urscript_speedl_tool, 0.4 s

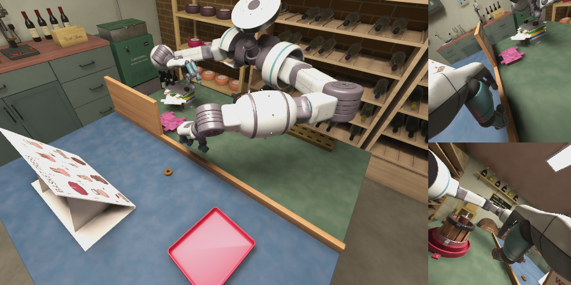R -86 467 940, 49 71 -50, 50 -70 -51, 23, tips 22 28 153, 22 88 155, 9 54 93. L -77 582 612, 7 99 13, 83 2 -56, 28, tips 24 -25 133, 24 -93 137, 8 -54 93. Base. Camera 660, 1 67 74, 100 -1 0

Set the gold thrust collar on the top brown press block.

speedl(in_tool([0.000, 0.000, 0.000, 0.00, 0.00, 0.00]), a=5) # right
rq_move(206) # right
set_thumb([0.000, 0.000, 0.000]) # right
set_index([0.000, 0.000, 0.000]) # right
set_middle([0.000, 0.000, 0.000]) # right
speedl(in_tool([-0.234, -0.083, 0.047, -0.03, -0.25, 0.01]), a=5) # left
rq_move(206) # left
set_thumb([0.000, -0.014, -0.008]) # left
set_index([0.004, 0.017, -0.013]) # left
set_middle([0.000, -0.002, -0.007]) # left
set_base([0.000, 0.000, 0.000])
